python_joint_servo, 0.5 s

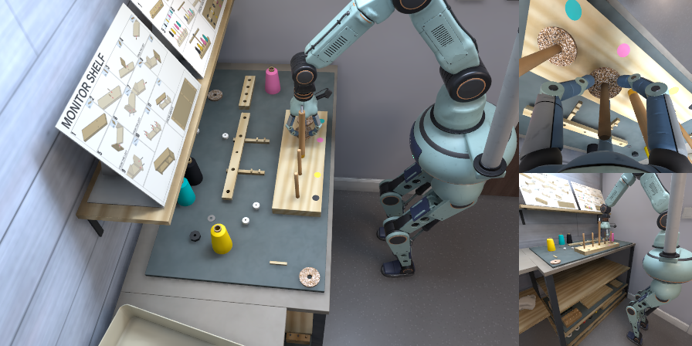R joints -5 23 107 0 43 -85, 455 45 954, -1 1 -100, 0 100 1, 40, tips 0 -27 146, 24 15 147, -25 14 147. Torso joints 283. Base. Camera 463 1076 2053, 9 -61 -79, -100 -6 -8
arm.servo_j([-0.093, 0.395, 1.874, -0.007, 0.749, -1.475])
arm.gripper.move(0.040)
arm.move_thumb(0.000, -0.027, 0.146)
arm.move_index(0.024, 0.015, 0.147)
arm.move_middle(-0.025, 0.014, 0.147)
torso.move(0.283)
base.move(0.000, 0.000, 0.000)

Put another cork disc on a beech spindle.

arm.servo_j([-0.093, 0.442, 1.886, -0.008, 0.687, -1.474])
arm.gripper.move(0.025)
arm.move_thumb(0.000, -0.018, 0.142)
arm.move_index(0.012, 0.006, 0.140)
arm.move_middle(-0.011, 0.006, 0.140)
